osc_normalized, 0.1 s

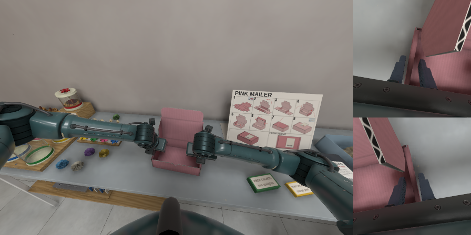R 430 -124 60, 42 -14 -90, -25 -97 4, 27. L 479 74 58, 43 -8 -90, -25 -97 -4, 28. Base. Camera 116 -3 527, 79 -3 -61, -4 -100 0

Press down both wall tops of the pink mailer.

[-0.006, 0.007, 0.065, -0.044, 0.065, -0.001, 0.51, -0.008, -0.004, 0.066, 0.065, 0.035, 0.013, 0.50, 0.000, 0.000, 0.000]
